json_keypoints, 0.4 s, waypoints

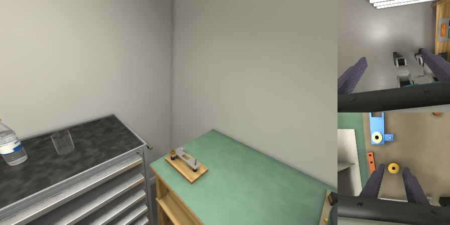R -304 -630 48, 0 0 -100, -15 -99 0, 44. L 409 163 319, 0 0 -100, 0 -100 0, 128. Base. Head -40 25. Camera 141 -59 561, 70 -58 -42, -64 -77 0
{"right": {"points": [-303.9, -630.2, 167.6, -299.1, -598.8, 47.6, -308.4, -661.7, 47.6]}, "left": {"points": [409.2, 163.5, 438.7, 409.3, 89.4, 318.7, 409.1, 237.4, 318.7]}, "base": [0.0, 0.0, 0.000], "head": [-0.696, 0.437]}

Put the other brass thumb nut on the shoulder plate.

{"right": {"points": [-303.3, -630.2, 156.0, -299.0, -599.0, 35.9, -308.7, -661.9, 36.1]}, "left": {"points": [409.2, 163.3, 439.2, 409.3, 89.3, 319.3, 409.1, 237.3, 319.2]}, "base": [-0.1, 0.0, 0.000]}
